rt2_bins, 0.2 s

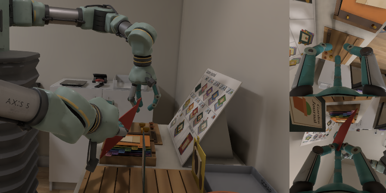R 435 -185 969, 36 89 -29, -79 45 40, 0, tips 0 -8 146, 5 4 146, -5 4 145. L 539 148 940, 8 19 -98, -74 -65 -18, 35, tips 0 26 147, 22 -13 146, -22 -13 146. Base. Camera 414 -905 1168, 12 98 -18, 99 -11 6

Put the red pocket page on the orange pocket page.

0 128 131 128 144 142 111 210 128 128 128 128 128 128 128 128 128 135 138 130 124 134 98 192 128 128 128 128 128 128 128 128 128 128 128 128
